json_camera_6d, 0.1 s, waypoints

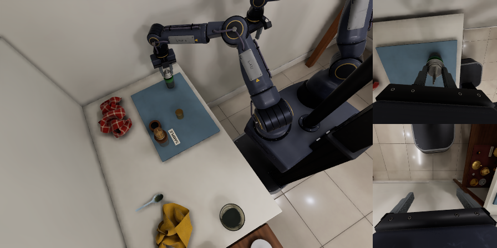R 312 -416 945, 10 43 90, -83 53 -17, 110. L -100 -268 968, 10 43 90, 95 -32 5, 37. Base. Camera 1667, -9 -43 -90
{"right": {"position": [0.312, -0.416, 0.945], "rotation": [0.544, 0.731, -0.412, -0.834, 0.526, -0.166], "gripper": 0.110}, "left": {"position": [-0.100, -0.268, 0.968], "rotation": [-0.308, -0.845, 0.438, 0.946, -0.319, 0.052], "gripper": 0.037}, "base": [0.000, 0.000, 0.000]}

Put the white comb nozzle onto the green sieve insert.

{"right": {"position": [0.312, -0.416, 0.945], "rotation": [0.544, 0.732, -0.411, -0.834, 0.526, -0.167], "gripper": 0.110}, "left": {"position": [-0.099, -0.263, 0.978], "rotation": [-0.303, -0.845, 0.441, 0.949, -0.311, 0.055], "gripper": 0.033}, "base": [0.000, 0.000, -0.001]}
